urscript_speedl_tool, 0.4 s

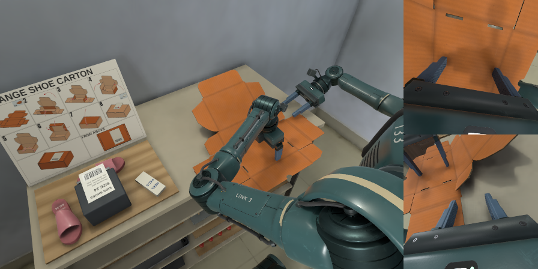R 328 672 752, -81 48 -35, -39 0 92, 60. L 204 680 562, 18 98 10, 49 0 -87, 100. Base. Camera 696, -3 73 68, 100 4 0

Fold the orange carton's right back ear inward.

speedl(in_tool([-0.004, -0.032, 0.010, 0.16, -0.01, -0.10]), a=5) # right
rq_move(115) # right
speedl(in_tool([0.000, 0.000, 0.000, 0.00, 0.00, 0.00]), a=5) # left
rq_move(22) # left
set_base([0.000, 0.000, 0.000])
